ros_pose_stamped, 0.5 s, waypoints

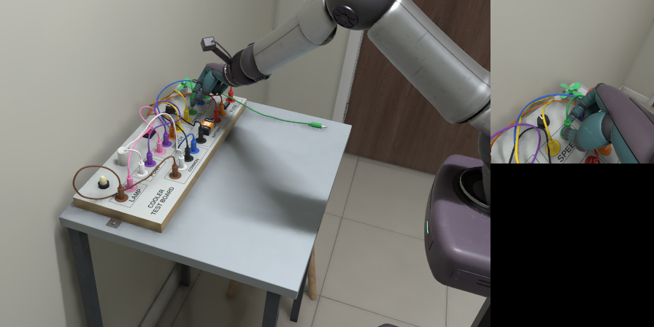R 713 -214 887, 52 21 -83, 42 -91 3, 1, tips 16 35 124, 16 58 126, 7 45 64, -10 43 58, -21 41 52. Base. Camera 288 787 1534, 22 -76 -61, -94 -32 7
pose: {position: {x: 0.7134, y: -0.2140, z: 0.8873}, orientation: {x: -0.933, y: -0.212, z: -0.288, w: 0.047}}
gripper: {position: 0.0009}
thumb: {thumb_x: 0.0156, thumb_y: 0.0354, thumb_z: 0.1241}
index: {index_x: 0.0159, index_y: 0.0576, index_z: 0.1255}
middle: {middle_x: 0.0066, middle_y: 0.0450, middle_z: 0.0641}
ring: {ring_x: -0.0101, ring_y: 0.0428, ring_z: 0.0576}
little: {little_x: -0.0212, little_y: 0.0414, little_z: 0.0522}
base: {forward: 0.0000, left: 0.0000, turn_left: 0.000}

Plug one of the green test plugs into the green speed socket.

pose: {position: {x: 0.7136, y: -0.2135, z: 0.8853}, orientation: {x: -0.933, y: -0.212, z: -0.288, w: 0.047}}
gripper: {position: 0.0000}
thumb: {thumb_x: 0.0156, thumb_y: 0.0414, thumb_z: 0.1231}
index: {index_x: 0.0169, index_y: 0.0507, index_z: 0.1235}
middle: {middle_x: 0.0066, middle_y: 0.0440, middle_z: 0.0651}
ring: {ring_x: -0.0102, ring_y: 0.0428, ring_z: 0.0576}
little: {little_x: -0.0213, little_y: 0.0412, little_z: 0.0516}
base: {forward: -0.0002, left: 0.0001, turn_left: 0.000}
